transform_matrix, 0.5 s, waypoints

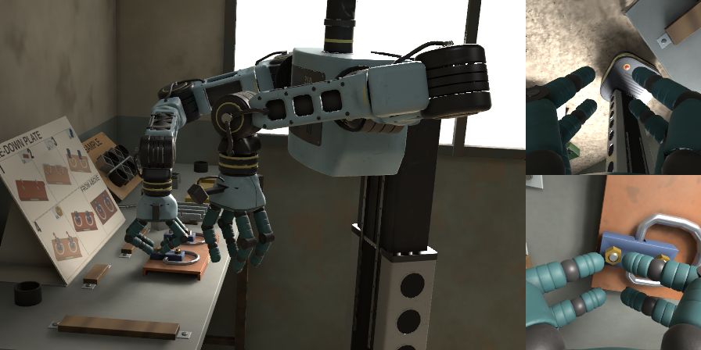R 411 -43 34, 0 0 -100, -98 17 0, 13, tips 19 -15 109, 19 14 109, -19 14 109, -19 -14 109. L 341 337 170, -1 1 -100, 47 -88 -1, 33, tips 19 25 131, 19 -25 131, -19 -25 131, -19 25 131. Base. Camera 591 1291 546, -28 -93 -24, -96 28 4
right matrix: -0.173 -0.985 -0.002 0.411 -0.985 0.173 0.004 -0.043 -0.003 0.003 -1.000 0.034; gripper: 0.013; thumb: 0.019 -0.015 0.109; index: 0.019 0.014 0.109; middle: -0.019 0.014 0.109; ring: -0.019 -0.014 0.109
left matrix: 0.882 0.471 -0.005 0.341 0.471 -0.882 0.008 0.337 -0.001 -0.010 -1.000 0.170; gripper: 0.033; thumb: 0.019 0.025 0.131; index: 0.019 -0.025 0.131; middle: -0.019 -0.025 0.131; ring: -0.019 0.025 0.131
base: 0.000 0.000 0.000

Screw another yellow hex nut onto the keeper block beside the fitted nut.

right matrix: 0.175 -0.985 -0.004 0.405 -0.985 -0.175 0.002 -0.043 -0.003 0.004 -1.000 0.034; gripper: 0.014; thumb: 0.019 -0.015 0.110; index: 0.019 0.015 0.110
left matrix: 0.882 0.471 -0.019 0.341 0.472 -0.882 0.017 0.337 -0.009 -0.024 -1.000 0.171; thumb: 0.019 0.023 0.132; middle: -0.019 -0.026 0.131
